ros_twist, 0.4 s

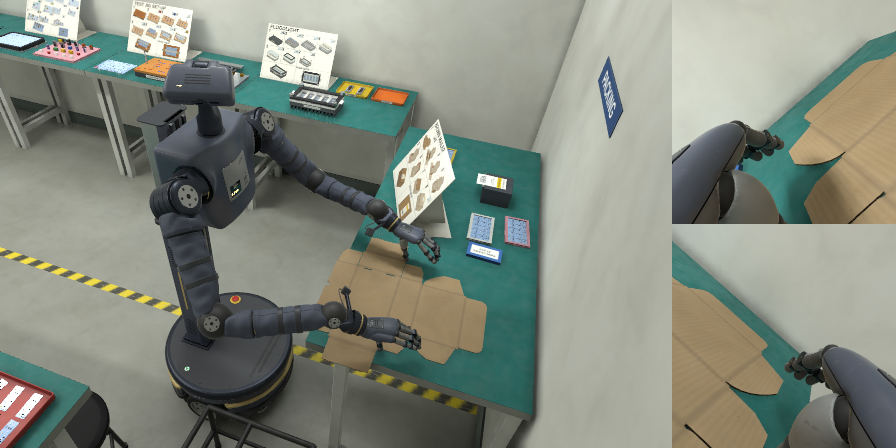R 708 -189 840, 46 14 -88, 84 25 48, 96, tips 14 -6 125, 21 106 124, 4 107 125, -12 107 122, -29 104 102. L 693 170 839, 47 -9 -88, -86 18 -48, 96, tips 12 6 125, 21 -104 125, 4 -106 125, -12 -107 122, -28 -104 102. Base. Camera 773 -1026 1956, -23 73 -65, 94 34 5

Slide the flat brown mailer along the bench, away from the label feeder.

right_twist: {linear: {x: -0.166, y: -0.012, z: -0.015}, angular: {x: -0.11, y: 0.28, z: 0.12}}
right_gripper: {position: 0.096}
right_thumb: {thumb_x: 0.004, thumb_y: -0.011, thumb_z: -0.003}
right_index: {index_x: 0.000, index_y: 0.000, index_z: 0.000}
right_middle: {middle_x: 0.000, middle_y: 0.000, middle_z: 0.000}
right_ring: {ring_x: 0.000, ring_y: 0.000, ring_z: 0.000}
right_little: {little_x: 0.000, little_y: 0.000, little_z: 0.000}
left_twist: {linear: {x: -0.142, y: -0.037, z: -0.016}, angular: {x: 0.08, y: 0.28, z: -0.26}}
left_gripper: {position: 0.096}
left_thumb: {thumb_x: 0.009, thumb_y: 0.013, thumb_z: -0.007}
left_index: {index_x: 0.000, index_y: 0.000, index_z: 0.000}
left_middle: {middle_x: 0.000, middle_y: 0.000, middle_z: 0.000}
left_ring: {ring_x: 0.000, ring_y: 0.000, ring_z: 0.000}
left_little: {little_x: 0.000, little_y: 0.000, little_z: 0.000}
cmd_vel: {linear: {x: 0.000, y: 0.000}, angular: {z: 0.000}}
